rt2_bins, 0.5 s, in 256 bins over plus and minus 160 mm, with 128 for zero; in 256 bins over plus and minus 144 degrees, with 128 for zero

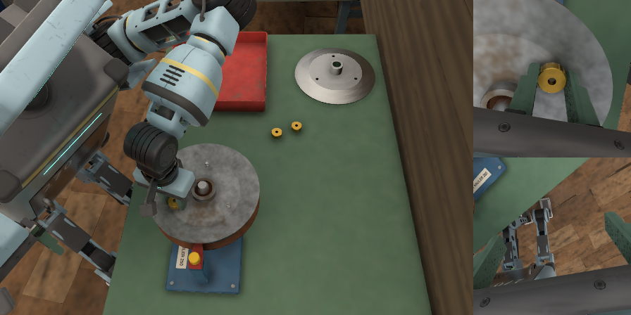R 354 -248 355, 0 0 -100, 0 -100 0, 110. L 374 27 148, 0 0 -100, -99 -12 0, 29. Base. Camera 712 -210 882, -31 45 -84, 87 49 -6

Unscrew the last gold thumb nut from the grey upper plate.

0 128 128 128 128 128 128 0 128 129 128 128 128 182 254 128 128 128
